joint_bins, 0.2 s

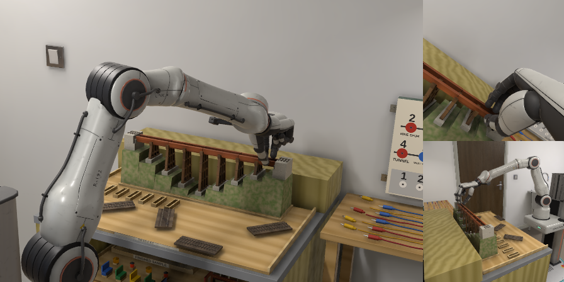R joints 18 18 93 56 24 -77, 800 -130 1046, 40 2 -92, 92 5 40, 13, tips 21 49 177, 34 84 178, 9 83 178, -14 59 86, -32 58 77. Torso joints 428. Base. Camera -714 -717 1597, 85 43 -30, 46 -89 3

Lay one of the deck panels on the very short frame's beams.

128 128 128 127 128 129 24 128 128 128 128 128 128 128 128 128 128 125 132 129 127 129 128 128 128 128
